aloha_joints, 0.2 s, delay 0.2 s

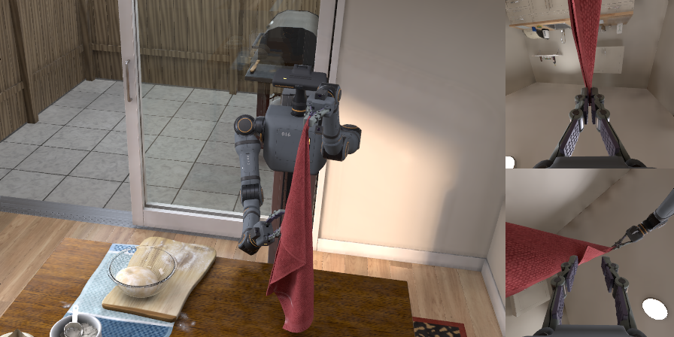R joints 35 -12 57 138 -60 -58, 678 5 371, 40 51 76, -74 -31 60, 43. L joints 100 -11 51 1 -63 1, 758 67 769, 98 -21 -4, 21 98 0, 2. Torso joints 664. Camera 2259 110 1376, -88 -12 -46, -15 99 4
[1.743, -0.197, 0.897, 0.018, -1.098, 0.022, 0.02, 0.615, -0.214, 0.999, 2.411, -1.055, -1.016, 0.40, 0.664]

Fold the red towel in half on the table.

[1.743, -0.198, 0.899, 0.016, -1.098, 0.023, 0.00, 0.727, -0.253, 0.848, 2.442, -1.072, -1.160, 0.40, 0.664]
